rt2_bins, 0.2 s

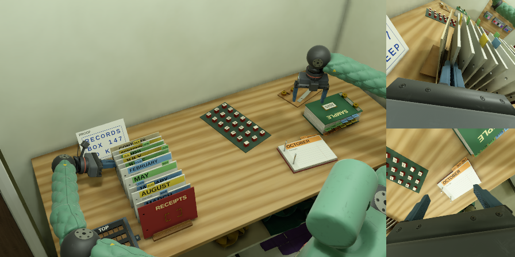R 550 -571 258, 0 0 -100, -75 -66 0, 102. L 929 144 103, -35 -88 -33, -93 29 21, 5. Base. Camera -101 680 1388, 52 -49 -70, -68 -73 -1

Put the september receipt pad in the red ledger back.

0 128 128 128 128 128 128 18 129 128 137 128 128 128 255 128 128 128
